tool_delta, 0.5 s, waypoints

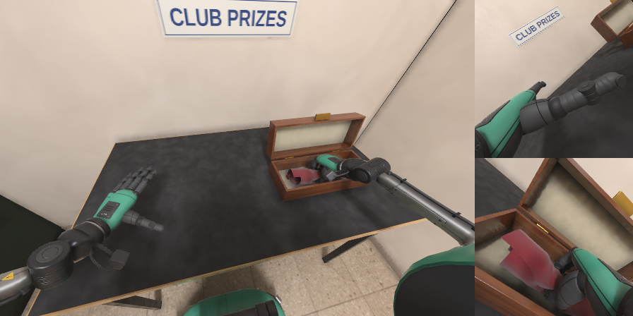R 322 489 405, -3 99 16, -22 -16 96, 13, tips 14 23 124, 24 55 127, 6 48 125, -10 43 56, -22 42 51. L -271 454 251, 10 85 51, -15 52 -84, 96, tips 123 -8 35, 27 -143 96, 5 -153 102, -18 -145 97, -40 -123 85. Base. Camera 518, 2 70 71, 100 -2 0

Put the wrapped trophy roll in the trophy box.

R500500500500500500541t501489500i500528498m500534499r500497510l501497508 L500500500t500500500i500500500m500500500r500500500l500500500 B500500500
